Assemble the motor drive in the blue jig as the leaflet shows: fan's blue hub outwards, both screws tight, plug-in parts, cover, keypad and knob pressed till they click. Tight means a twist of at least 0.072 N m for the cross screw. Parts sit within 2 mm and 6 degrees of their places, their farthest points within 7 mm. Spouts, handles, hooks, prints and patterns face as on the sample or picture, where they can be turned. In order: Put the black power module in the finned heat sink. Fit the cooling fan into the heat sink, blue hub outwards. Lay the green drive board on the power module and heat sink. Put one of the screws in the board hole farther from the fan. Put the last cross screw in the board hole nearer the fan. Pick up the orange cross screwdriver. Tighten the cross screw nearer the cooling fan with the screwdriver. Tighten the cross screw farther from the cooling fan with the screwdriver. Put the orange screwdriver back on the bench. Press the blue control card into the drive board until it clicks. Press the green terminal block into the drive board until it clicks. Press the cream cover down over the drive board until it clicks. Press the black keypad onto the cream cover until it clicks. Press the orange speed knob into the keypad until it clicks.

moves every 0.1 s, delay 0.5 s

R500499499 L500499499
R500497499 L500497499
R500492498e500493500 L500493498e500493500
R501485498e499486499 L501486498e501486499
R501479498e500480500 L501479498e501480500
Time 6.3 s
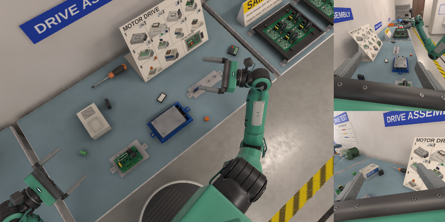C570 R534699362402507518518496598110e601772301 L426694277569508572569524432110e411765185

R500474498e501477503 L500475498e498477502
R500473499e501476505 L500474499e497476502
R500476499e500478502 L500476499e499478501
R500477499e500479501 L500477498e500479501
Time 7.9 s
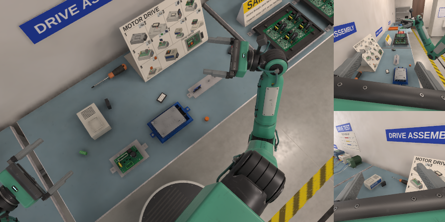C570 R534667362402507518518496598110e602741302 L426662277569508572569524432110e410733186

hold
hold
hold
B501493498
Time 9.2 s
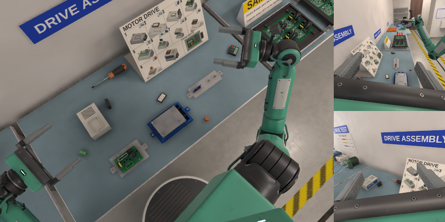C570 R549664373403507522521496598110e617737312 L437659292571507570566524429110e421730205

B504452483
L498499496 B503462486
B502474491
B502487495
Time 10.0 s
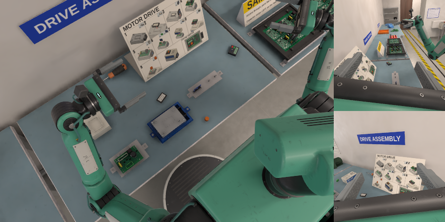C570 R599665406406507532532496595110e656737336 L479659338579508561558524422110e451730250

R503500500 L503499500
Le489494490
Le473484476
L499499497e465475468
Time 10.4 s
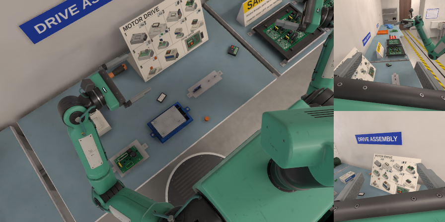C570 R599664406406507533532496594110e657737336 L479659339579507561558524422110e451730251

Le465470467
Le467467470
Le470466473
L501499499e473464476
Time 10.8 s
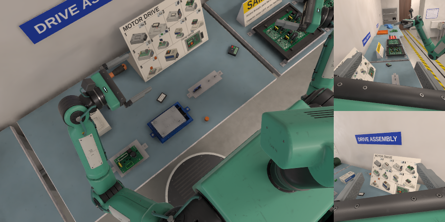C570 R600664407406507533533496594110e657737337 L480659340579508561558524422110e446727246

Le476463478
L500499498500501500500e478463480
Le481464484
R500499499 Le484465487
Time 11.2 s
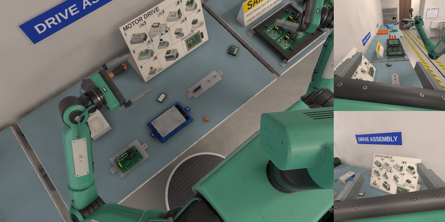C570 R600664406406507533533496594110e657737336 L480659339579508561558524422110e431713233

L501500499e487467489
Le489467491
Le490468492
Le492472493
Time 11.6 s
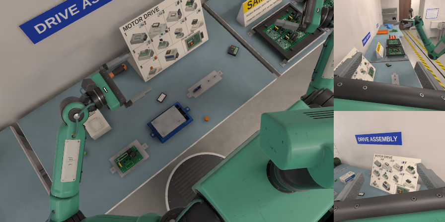C570 R600664406406507533533496594110e657737336 L480659339579508561557524422110e422697224

hold
hold
hold
L502507501500499501460
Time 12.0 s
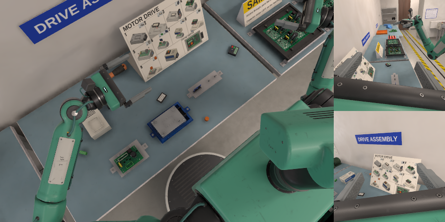C570 R600664406406507533533496594110e657737337 L480659339579508561558524422110e417682219

L504516504500498504460
L507529509500496507460
L509538513499495509471
L511546515497493511500e498494510
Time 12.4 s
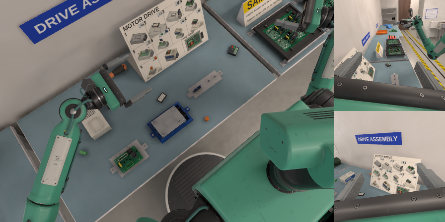C570 R600664406406507533533496594110e657737337 L480659339579508561558524422110e416679218

L511548517495492513500
L511549517493492513500
L512549517491491512500
L511547516489491511500
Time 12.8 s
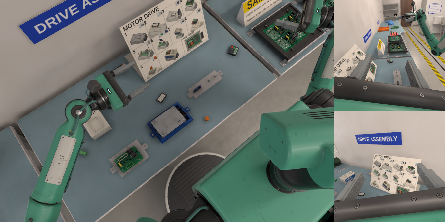C570 R600664406406507533533496594110e657737337 L482669343576513564559528424056e416680220

L510545515487491510500
L509545514486491508500
L509544513485490506500
L508545512485490504500
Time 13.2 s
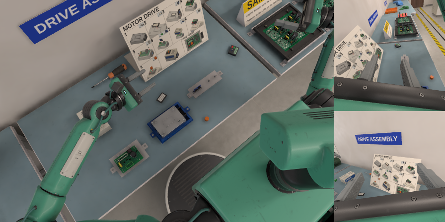C570 R600664406406507533533496594110e657737337 L486690351564532570562533429047e414673228

L508545512485490502500
L508546511485490501500
L508548510485490500500e514522530
L508550508487491498500e514522526
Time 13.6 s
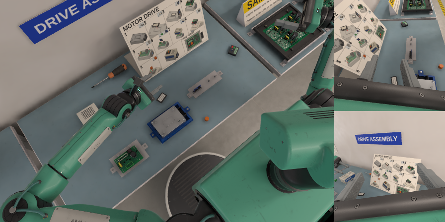C570 R600664407406507533533496594110e657737337 L490710358549552569567528431047e415666244

L507550507489492497500e515525521
L505548505492494498500e514525515
L504542502495496498500e512522510
L502531500
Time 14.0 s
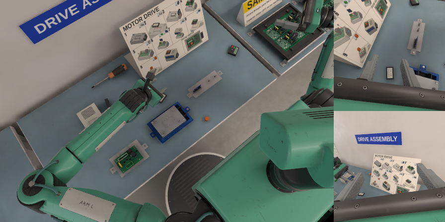C570 R600664407406507533533496594110e657737336 L494733364537570561578512438047e420677257

L500519499499499500500
L500509498
hold
L500499499
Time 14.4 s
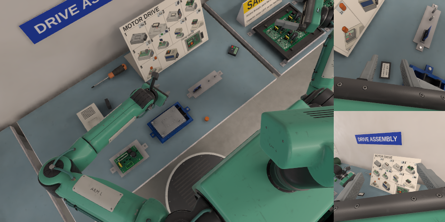C570 R600664407406507533533496594110e657737336 L496755367535576555583501445047e426687264

hold
hold
hold
L499498498
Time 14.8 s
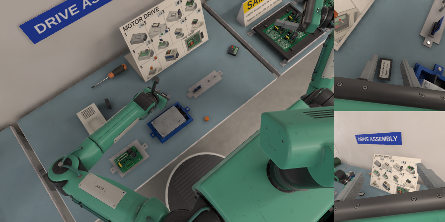C570 R600664407406507533533496594110e657737336 L497760367534577554584501446047e427690265

hold
hold
L500499498
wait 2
L497504497
L494510496
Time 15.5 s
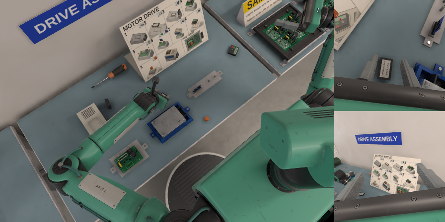C570 R600664407406507533533496594110e657737336 L496760367534577554584501446047e427690265

L495513497501500499500
L498512498
L500507499500500500500
hold
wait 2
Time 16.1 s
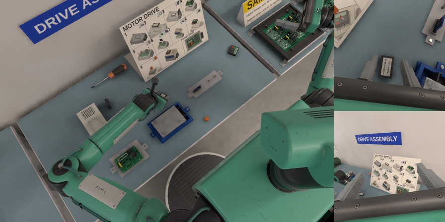C570 R600664407406507533533496594110e657737336 L495763366535577554584501445047e427691263

L500499498500500500469
hold
hold
hold
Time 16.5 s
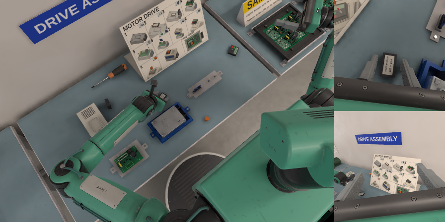C570 R600664407406507533533496594110e657737336 L495766366535576554584501445047e428693263

L500497499
L500490499
L500482497
L503471490501503500500e491481497
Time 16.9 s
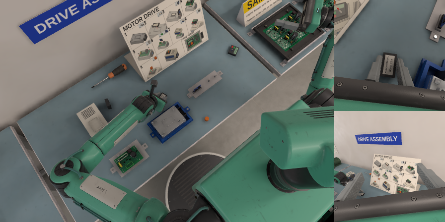C570 R600664407406507533533496594110e657737336 L495766366535576554584500445029e428693263

L506462480501506500500
L509461469500509500500
L512467459500511500500
L515477452500513500500e487480478
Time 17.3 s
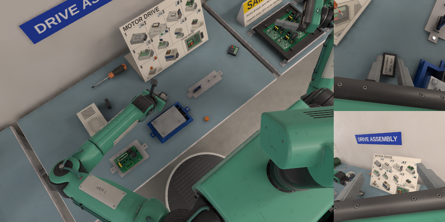C570 R600664407406507533533496594110e657737336 L495761365535576554584501445029e427691263

L516488450500514500500
L514505455500513500500
L512520464499511499500
L507523478499507499500
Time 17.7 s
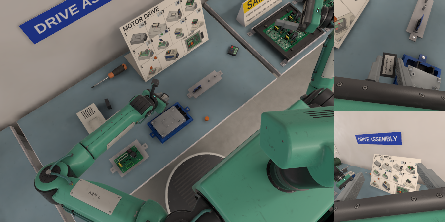C570 R600664407406507533533496594110e657737336 L499747354541576551577501436029e421681256

L502518491
L501510497
hold
hold
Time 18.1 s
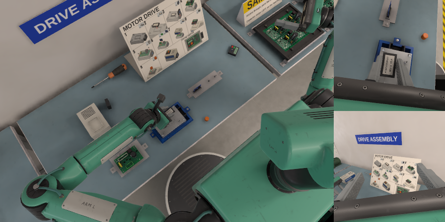C570 R600664406406507533533496594110e657737337 L505748336549576542564501423029e418679248

hold
L497503498501500501500
L494507497e499497499
L495508498e500499500
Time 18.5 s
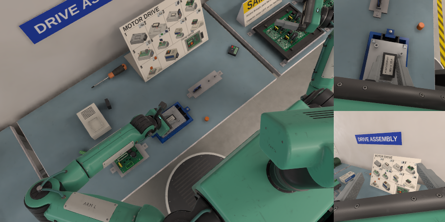C570 R600664407406507533533496594110e657737337 L505753334550576540562501422029e418682247

L498506499
hold
hold
L500500499500500501510
L500500499500500500508
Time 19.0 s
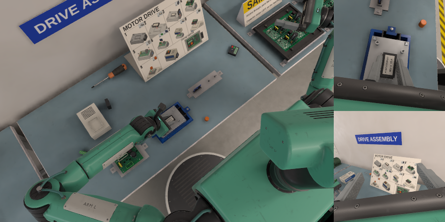C570 R600664407406507533533496594110e657737336 L504756333550577541562502422029e418681247

L500500498500500500500
hold
hold
L500496499
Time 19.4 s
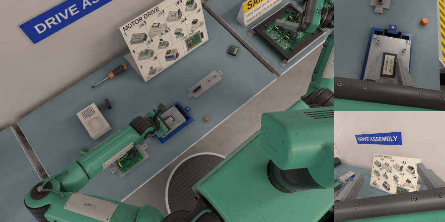C570 R600664407406507533533496594110e657737336 L504756333549577541562502422030e418682247

L500492499
L500490499
L500491499
L500494499
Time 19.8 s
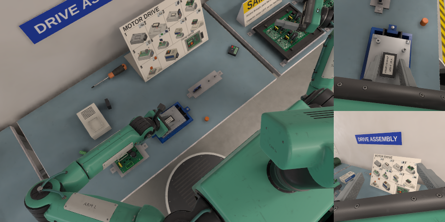C570 R600664407406507533533496594110e657737336 L504756333549577541562502422037e418682246

hold
hold
L498495500500497500520
L494492502499494501500
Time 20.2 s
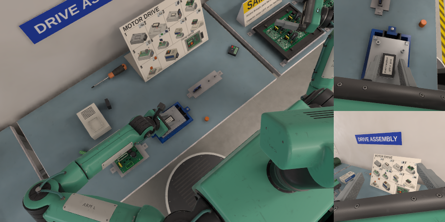C570 R600664407406507533533496594110e657737336 L504753333549577541562502422037e418680246

L490492504499489501500
L486493505499485501500
L484495506499483501500
L483496506498482502500e500507493
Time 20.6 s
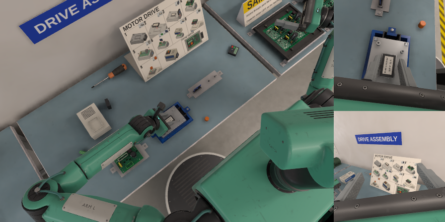C570 R600664407406507533533496594110e657737336 L503752333548577542564502424057e418680246

L482496506498481502500e501507495
L482496506498481501500
L482497506498482501500
L482498505498482501500
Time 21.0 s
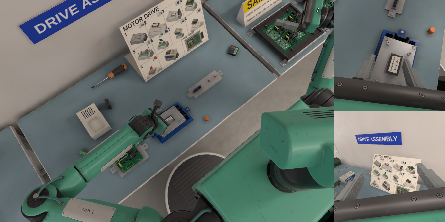C570 R600664407406507533533496594110e657737336 L498749336538578549578501437057e418683241

L482498505498481501500
L482498505498481501500
L482498505498481501500e503505505
L483499505498482500500e502504506
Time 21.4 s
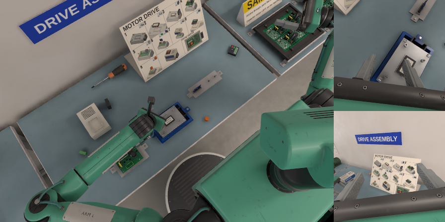C570 R600664407406507533533496594110e657737337 L490748339522581555592501461057e418686239

L483499505498482500500e503505507
L482499504498481500500
L482498504498481500500
L483499503497482500500
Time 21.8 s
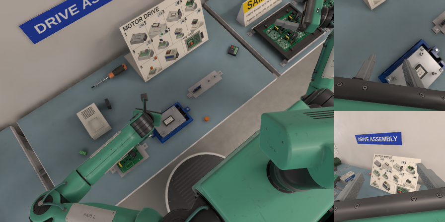C570 R600664407406507533533496594110e657737336 L482747341506583556599501488057e420690240

L483499504498482500500
L483500503498481500500
L483499503498481500500e503502511
L483499503498482499500
